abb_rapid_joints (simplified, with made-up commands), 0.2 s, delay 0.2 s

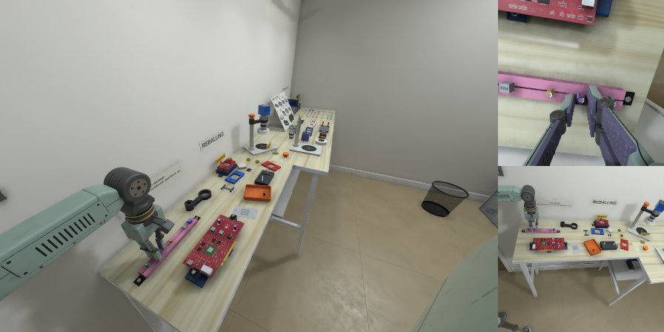R joints -62 100 81 118 77 94 82, 647 14 35, 0 0 -100, -65 76 0, 18. Torso joints 618. Base. Camera 232 -49 521, 72 -46 -52, -54 -84 0
MoveAbsJ [-61.9,99.6,81.0,117.8,77.2,93.6,82.2], v10, fine, tool0;
g_MoveTo 18.0;
Set_torso [618.0];
Set_base [0.0,0.0,0.0];

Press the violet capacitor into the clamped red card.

MoveAbsJ [-61.8,99.6,81.0,117.8,77.3,93.6,82.7], v10, fine, tool0;
g_MoveTo 0.1;
